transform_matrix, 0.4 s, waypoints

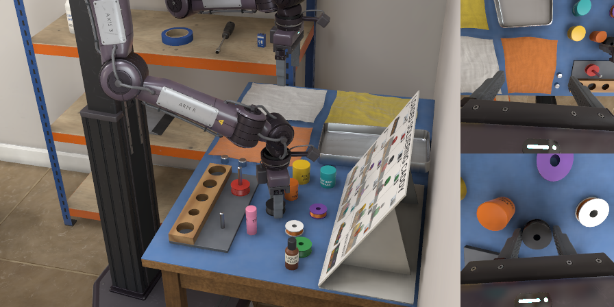R 412 -157 796, 0 0 -100, 46 -89 0, 53. L 360 107 1023, 0 0 -100, 0 -100 0, 110. Base. Camera 809 -1360 1755, -33 78 -54, 93 37 -4
right matrix: 0.889 0.457 -0.002 0.412 0.457 -0.889 0.003 -0.157 0.000 -0.003 -1.000 0.796; gripper: 0.053
left matrix: 1.000 0.000 -0.002 0.360 0.000 -1.000 0.000 0.107 -0.002 0.000 -1.000 1.023; gripper: 0.110
base: 0.000 0.000 0.000

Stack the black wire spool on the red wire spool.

right matrix: 0.890 0.457 -0.002 0.412 0.457 -0.890 0.003 -0.158 -0.001 -0.004 -1.000 0.796; gripper: 0.047
left matrix: 1.000 0.000 -0.002 0.360 0.000 -1.000 0.000 0.107 -0.002 0.000 -1.000 1.024
